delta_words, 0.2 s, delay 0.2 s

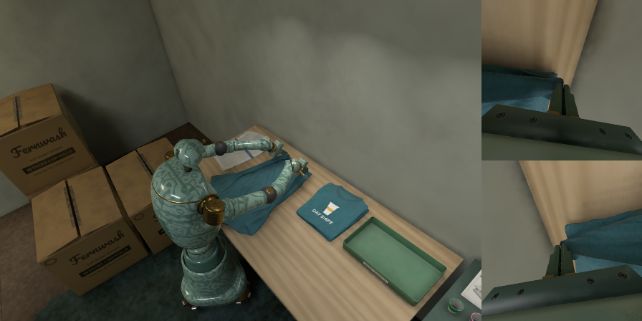R 229 1365 1356, 50 69 52, -59 71 -38, 2. L 115 1366 1531, 68 69 26, 59 -72 38, 3. Base. Camera 1428, -10 67 74, 99 14 0

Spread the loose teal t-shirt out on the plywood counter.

R left 11 down 24 away 16 ccw 1 close 2 L right 11 down 23 near 17 cw 1 close 3
